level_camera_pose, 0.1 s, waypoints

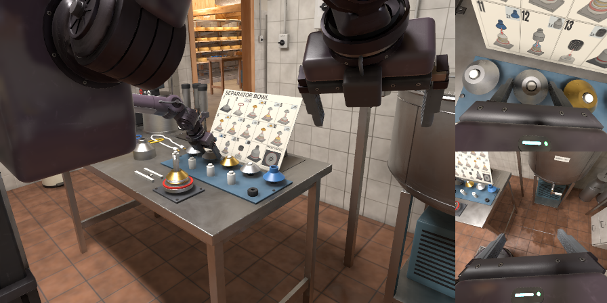R 169 96 379, 36 73 58, 89 -8 -45, 110. L -88 450 1228, 34 83 44, 79 0 -61, 74. Base. Camera 1250, -1 34 94, 100 4 0
R542524345536573558589492455110 L478613557534583544579500439074 B500500500

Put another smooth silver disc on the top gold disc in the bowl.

L478609557534583544580500440069
